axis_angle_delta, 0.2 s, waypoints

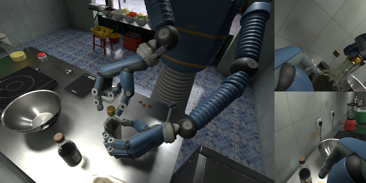R 921 -102 298, 53 11 -84, 20 -98 0, 26, tips 26 39 198, 28 112 200, 11 70 120, -19 65 106. L 920 -91 144, -6 -94 -34, -100 7 0, 55, tips 26 -36 197, 36 -117 200, 7 -118 199, -22 -116 194. Camera 1167 118 708, -64 -30 -71, -48 88 7

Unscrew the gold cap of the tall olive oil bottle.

right position: -0.5 0.5 -0.4; rotation: 0.01 0.05 -1.00 11.1; thumb: -0.1 0.0 0.0; index: -0.1 -0.1 0.0; middle: 0.0 0.0 0.0; ring: 0.0 0.0 -0.1
left position: 0.1 0.1 0.0; rotation: 0.95 0.29 -0.14 0.1; gripper: 4.1; thumb: 0.2 -3.4 -0.9; index: 0.0 2.2 -0.4; middle: 0.0 0.9 -0.2; ring: 0.1 0.4 -0.1
